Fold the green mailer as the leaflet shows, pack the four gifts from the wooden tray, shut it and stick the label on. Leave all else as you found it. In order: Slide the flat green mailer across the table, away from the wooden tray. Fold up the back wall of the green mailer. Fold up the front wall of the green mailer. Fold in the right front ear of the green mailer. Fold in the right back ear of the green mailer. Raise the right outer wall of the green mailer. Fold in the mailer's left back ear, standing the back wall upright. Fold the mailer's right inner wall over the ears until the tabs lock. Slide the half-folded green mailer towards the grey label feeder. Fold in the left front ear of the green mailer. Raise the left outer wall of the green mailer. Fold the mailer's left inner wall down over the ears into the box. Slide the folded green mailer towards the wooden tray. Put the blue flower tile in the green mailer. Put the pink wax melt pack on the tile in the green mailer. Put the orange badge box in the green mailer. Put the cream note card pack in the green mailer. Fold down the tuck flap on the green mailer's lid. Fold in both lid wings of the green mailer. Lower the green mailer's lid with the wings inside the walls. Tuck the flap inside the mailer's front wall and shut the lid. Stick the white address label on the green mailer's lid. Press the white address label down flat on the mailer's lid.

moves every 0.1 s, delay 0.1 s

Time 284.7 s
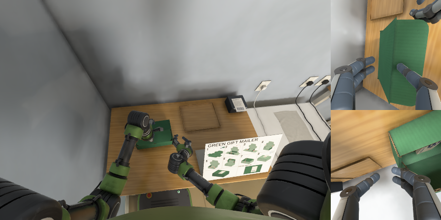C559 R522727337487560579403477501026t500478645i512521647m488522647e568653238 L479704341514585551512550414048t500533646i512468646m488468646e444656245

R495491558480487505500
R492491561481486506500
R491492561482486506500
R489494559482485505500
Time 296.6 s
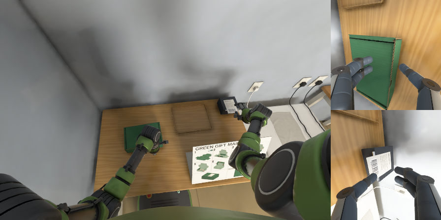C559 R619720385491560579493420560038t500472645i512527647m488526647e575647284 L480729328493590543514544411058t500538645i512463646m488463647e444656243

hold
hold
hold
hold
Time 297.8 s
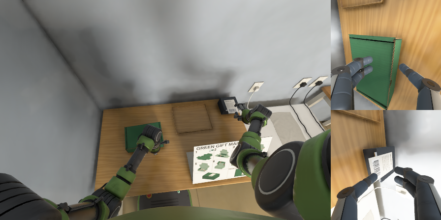C559 R620724385491561579493421561034t500474645i512526646m488525647e576646285 L481729329493590543514544411058t500538645i512463646m488463647e444656244

R497522498t500498501i500500501m500501500
R498519499
R499512499m500503501
hold
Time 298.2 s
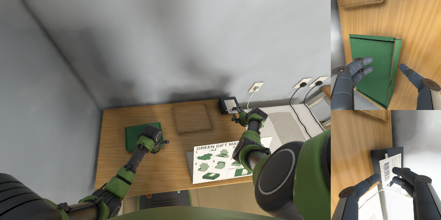C559 R620732384490562578493422562029t500477645i512523646m488522646e579644289 L481729329493590543514544411058t500538645i512463646m488463647e445656244

hold
hold
hold
R499499499
Rt500504500i500495500m500497500
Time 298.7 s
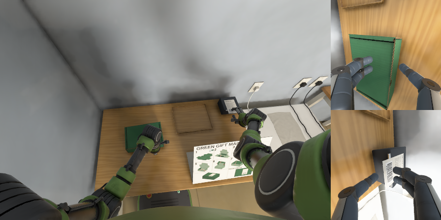C559 R620734384490562578493422562031t500475645i512524647m488523646e580643290 L481729329493590543514544411058t500538645i512463646m488463647e444656244

R501499502m500496500
R502499505t500504500i500494499m500496500
R501499507t500504500i500494499m500496500
R500500507t500504500i500495500m500496500
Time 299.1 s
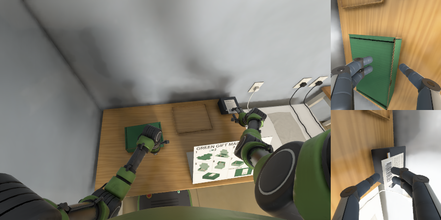C559 R620734386490562578493422562023t500479645i512519646m488520646e581642292 L481729329493590543514544411058t500538645i512463646m488463647e444656244

R499500505t500504500i500496500m500496500
Rt500504500i500496500m500496500
Rt500504500i500495500m500496500
Rt500504500m500496500
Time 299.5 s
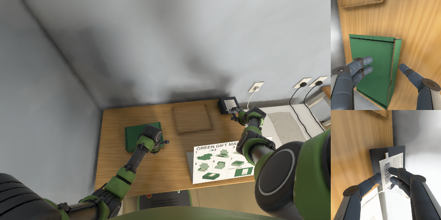C559 R620734387490562578493422562014t500484645i512513646m488516646e582640294 L481729329493590543514544411058t500538645i512463646m488463647e444656244

Rt500504500i500496500m500496500
Rt500504500i500495500m500496500
Rt500504500i500495500m500496500
Rt500504500i500495500m500496500
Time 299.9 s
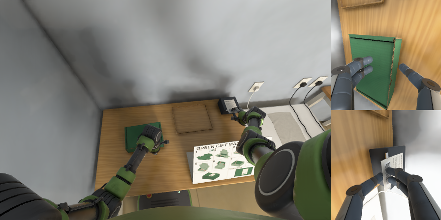C559 R620734387490562578493422562004t500488645i512509647m488511646e582640295 L481729329493590543514544411058t500538645i512463646m488463647e444656244

Rt500502500i500500499m500496500
Rt500499500i500501499m500495500
Rt500501499i500498499m500500499
Rt500505498i500495499m500498499
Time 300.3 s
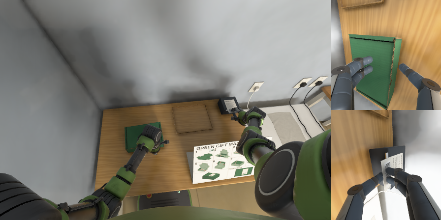C559 R620734387490562578493422562002t500489646i512508647m488508647e582640295 L481729329493590543514544411058t500538645i512463646m488463647e444656244

Rt500509497i500493498m500497498
Rt500509497i500493498m500495498
hold
Rt500507497i500492497
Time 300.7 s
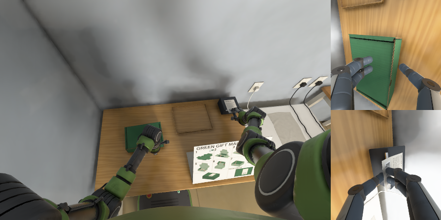C559 R620734387490562578493422562000t500491645i512508647m488508646e582640295 L481729329493590543514544411058t500538645i512463646m488463647e444656244

R499498499t500506497
R499493498
R499486497m500495498
R499480497500500499500
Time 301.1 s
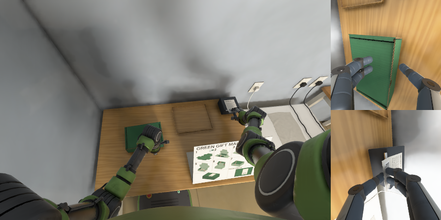C559 R620733387490562578493422562000t500492645i512507647m488507646e582641294 L481729329493590543514544411058t500538645i512463646m488463647e444656244

R499474497t500505498
R499469499
R499466501
R497464502501500500500
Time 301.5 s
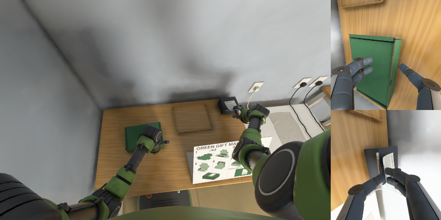C559 R620725387491563578492422562000t500493644i512505646m488507646e578644289 L481729329493590543514544411058t500538645i512463646m488463647e444656244

R495462502503500500500
R490460500506500501500
R487459499508500501500
R489470497
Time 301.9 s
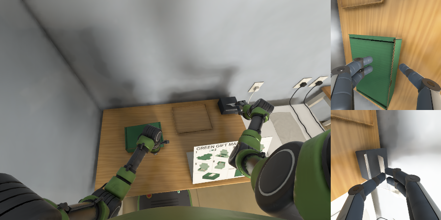C559 R618713388491560580493420559000t500493644i512505646m488507646e575647284 L481729329493590543514544411058t500538645i512463646m488463647e444656244

R493483498
hold
hold
hold
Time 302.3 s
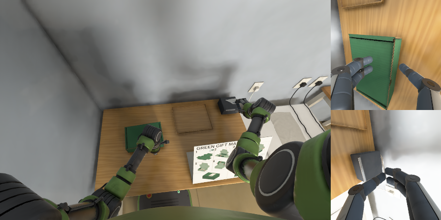C559 R617707388490556582493417556000t500492644i512505646m488507646e572649281 L481729329493590543514544411058t500538645i512463646m488463647e445656244

hold
R477498494 L495489501501504499500t500492500i500508500m500508500
R455498489 L490480503502510499500t500488500i500512500m500512500
R437498486501499500500 L485479506503516498500t500488500i500512500m500512500
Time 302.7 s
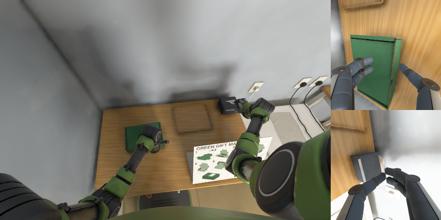C559 R613707387490556582493417556000t500492644i512505646m488507646e571649280 L480728329495590544512544411052t500535645i512466647m488466647e444656244

R432497485501499500500 L481486508503520497500t500488500i500512500m500512500
R431498485 L479493510504522497500t500488500i500512500m500512500
R432499485 L479497511504524497500t500498500i500501500m500502500
R432499486 L480498511504524497500t500492497i500506498m500507498
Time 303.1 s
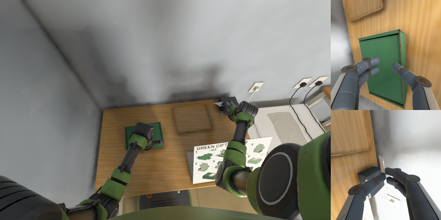C559 R591706383490556582493417556000t500493644i512505646m488507646e561654270 L475723333508588547493547412023t500520646i512480647m488480647e443656241

R433499486500499500500 L479498511504524497500t500496500i500505500m500504500
R432499486t500504499i500493497 L479497510504524497500t500492498i500506499m500506499
R432499485 L479497511505524497500t500489496i500509497m500509497
R432498485 L480497511505524497500t500501500i500500501m500501500
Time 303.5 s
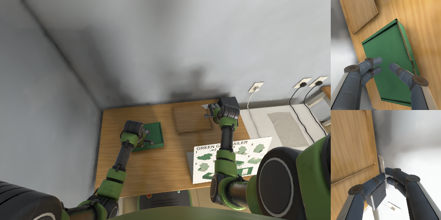C559 R571706379490556582492417556000t500492645i512505646m488507646e554655259 L469723336523586546474551418014t500515645i512484646m488484646e443656240

R432498485501498501500 L480498511505524497500t500497499i500504499m500504499
R433499484 L479498511504524497500t500506503i500498502m500497502
R433499483 L479498511504524497500t500498500i500502499m500501500
R434499482 L480497512504524497500t500504502i500498501m500497501
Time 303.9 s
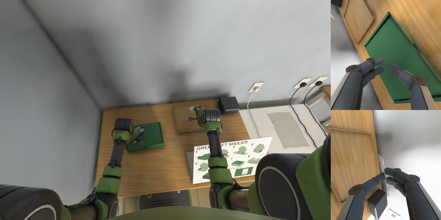C559 R546706373489556582492417555000t500492645i512505646m488507646e553656251 L462722341541581541452557434009t500513644i512487646m488488646e443656243

R434500479500499500500 L480498512504524497500
R435500477 L480498512504523498500
R436500474 L480498512505523498500
R437501472 L480497512505524497500
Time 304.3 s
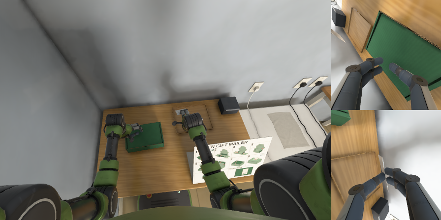C559 R523706366489556582492417555000t500492645i512505646m488507646e554656248 L456721345554578532438562452013t500515645i512486646m488486646e443655249

R438501470500498501500 L480497512504524497500
R439501469 L480497512504524497500
R439501469 L481498512504524497500
R439501469 L481498512504524497500
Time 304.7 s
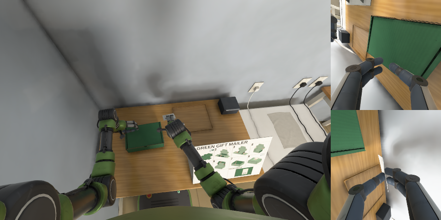C559 R502706357488556582491417555000t500492645i512505646m488507646e556656248 L449721349564574519430567474013t500516645i512486646m488486646e441654257

R438501468 L482497511504523497500
R438501468 L487498508503516499500
R441503469 L493498503
R451510474
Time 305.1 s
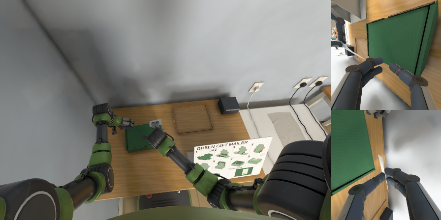C559 R482707346487556582491417555000t500492645i512505646m488507646e553656252 L444720352569572506428569493013t500516645i512486646m488486646e438652266

R464517480499499500500
R480515488
hold
R498503498500499501500
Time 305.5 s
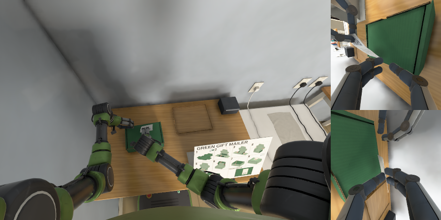C559 R470711340487556582491417555000t500492645i512505646m488507646e547655256 L444720352569572506428569494013t500516645i512486646m488486646e437652267

hold
hold
hold
R500502504500501501500
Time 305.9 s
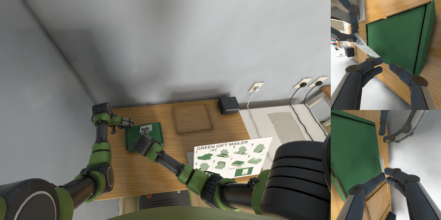C559 R469712340486556582491417555000t500492645i512505646m488507646e547655256 L444720352569572506428569494013t500516645i512486646m488486646e437652267

R500505507500501503500
R500512503501501503500
R502517496502501502500
R503520489502500501500
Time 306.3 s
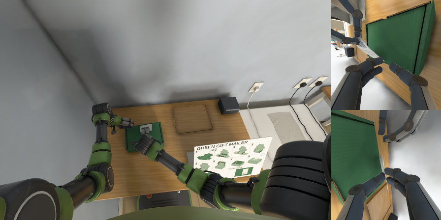C559 R469715341486555582494417555000t500492645i512505646m488507646e547655257 L444720352569572506428569494013t500516645i512486646m488486646e437652267

R504521485502500501500 L504500500
R503522484500500500500 L521502503
R503523485499500500500 L540505507
R502521488496500499500 L555507510
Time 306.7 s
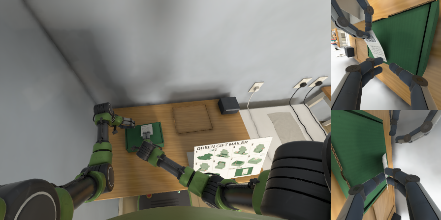C559 R470722337486554583494416554000t500492645i512505646m488507646e548656256 L447720353569572506428569494013t500516645i512486646m488486646e438652267

R503520490494500499500 L558509511
R502513494 L550513509
R502507497497500500500 L536517506
L520519502
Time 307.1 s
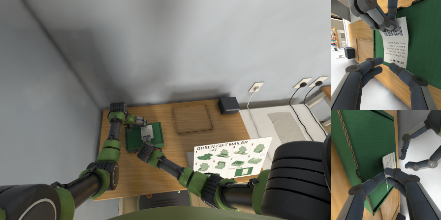C559 R470728334486558580493419558000t500492645i512505646m488507646e547655256 L465724356569572505428569494013t500516645i512486646m488486646e442651270

L509517500
R500499499 L503511499
hold
hold
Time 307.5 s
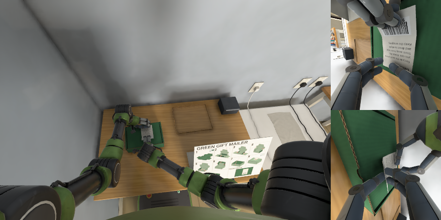C559 R471729334486559580493419559000t500492645i512505646m488507646e547655256 L468729357569572506428569494012t500515645i512486646m488486646e443650273

R500499499 Lt500501501
hold
Lt500502501
hold
Lt500503501
R501499499
Lt500504501
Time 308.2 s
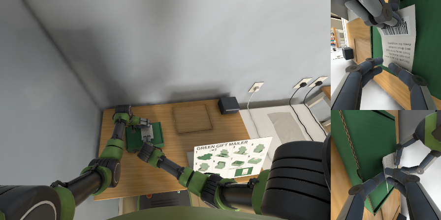C559 R471729334486559580493419559000t500492645i512505646m488507646e547655256 L468730357569572506428569494011t500514645i512486646m488486646e443650273

hold
R501500499 Lt500504502
Lt500505502
hold
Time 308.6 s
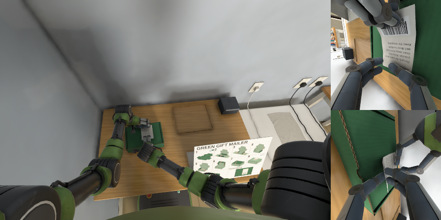C559 R471729334486559580494419558000t500492645i512505646m488507646e547655256 L468730357569572506428569494012t500514645i512486646m488486646e443650273

hold
Rt500502499i500496498m500498499 L501502499t500505502
Rt500501500i500499500m500499500 L501503499
Rt500498500i500502500m500502500 Lt500506502
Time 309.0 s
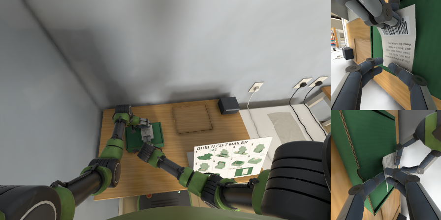C559 R471729334486559580493419558000t500492645i512505646m488507646e547655256 L468730357569572506428569494012t500514645i512486646m488486646e443650273

Rt500497500i500503500m500503500
Rt500496500i500504500m500505500 Lt500507502
Rt500493500i500508500m500506500 L501502498
Rt500493500i500507500 L502502494t500508502
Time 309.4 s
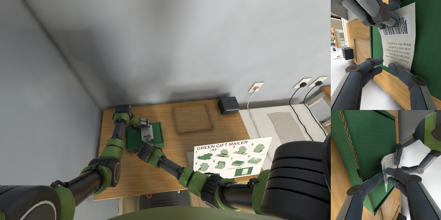C559 R471729334486559580493419558004t500489645i512508646m488510646e547655257 L468730357569572506428569494011t500514645i512486646m488486646e443650273

Rt500493500i500506500m500504500 L502502489
Rt500495500 L503502484500500499500t500508502
L503502481
L504502480t500509502
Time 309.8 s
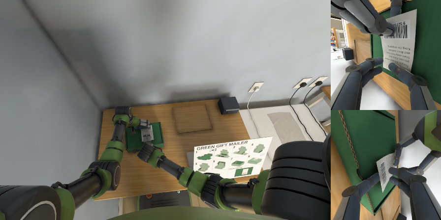C559 R471729334486559580494419559017t500481645i512515646m488515646e547655256 L469730355569572506428569494012t500515645i512486646m488486646e443651270

L504502480
Rt500501500 L504502480
L503503482
Rt500502500 L502504486
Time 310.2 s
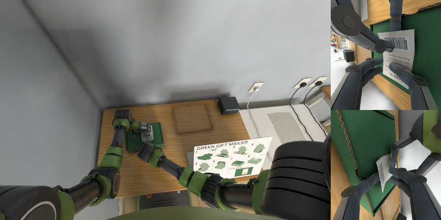C559 R471729334486559580493419558018t500480645i512515646m488515646e547655256 L470730349569572506428570494013t500516645i512486646m488486646e443653264

Rt500502500 L502506491
Rt500503500 L501507494t500508503
L501508495499500500500
L502508496
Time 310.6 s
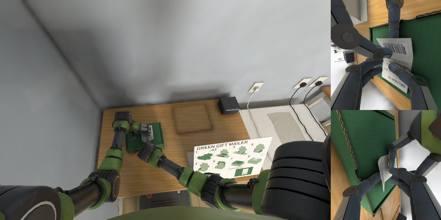C559 R471729334486559580493419558016t500483645i512515646m488515646e547655256 L470730348569572507428570495011t500514644i512486646m488486646e443653262

Lt500511504
Lt500513504
Rt500501500 Lt500514504
Lt500515505
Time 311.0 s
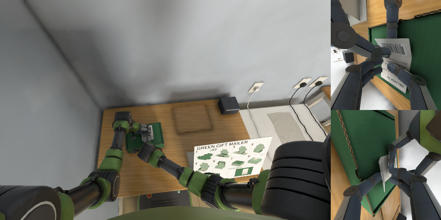C559 R471729334486559580493419558015t500483646i512515646m488515646e547655257 L470731348569572507428569494009t500512644i512486646m488486646e444653263

Lt500516505
R501499497498500499500 Lt500517505
R502498494495499498500m500500501 Lt500518505
R502497490492499497500
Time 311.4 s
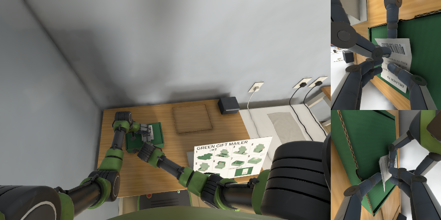C559 R471729334487560579493420559015t500483646i512515646m488515646e547655257 L469731348569572507428569494009t500512644i512486646m488486646e444653263

R503496487490499496500 Lt500519505
R503496485490499497500 Lt500521505
R503496483491499498500t500503498 Lt500522506
R504496480 Lt500523506
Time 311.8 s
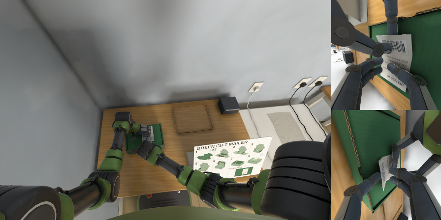C559 R471728332488567573490426566016t500482647i512515646m488515647e546655257 L470731347569572506428569494008t500511644i512486646m488486646e443653262

R505496475498500499500 Lt500524506
R505495469502500500500 Lt500525506
R506496466507500501500 Lt500526506
R505498473507500501500t500499500 Lt500526506
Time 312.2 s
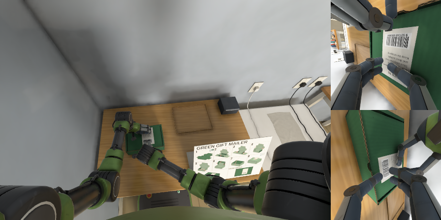C559 R472727323488569572489427568014t500485645i512515646m488515647e549656255 L470731348569572506428570494009t500512644i512486646m488486646e443653263

R503499484505500501500 Lt500527505
R501500494 L500507498t500527505
Lt500528505
hold
